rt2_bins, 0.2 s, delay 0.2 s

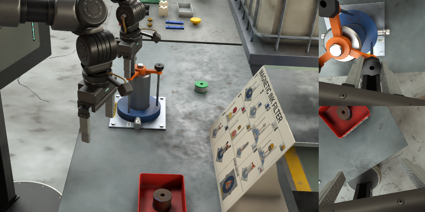R 563 -266 283, 0 0 -100, 0 -100 0, 110. L 445 165 199, 0 0 -100, 9 -100 0, 32. Base. Camera 1039 -1116 947, -30 80 -53, 92 38 5

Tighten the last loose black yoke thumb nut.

0 128 128 128 128 128 128 0 128 128 128 128 128 128 146 128 128 128
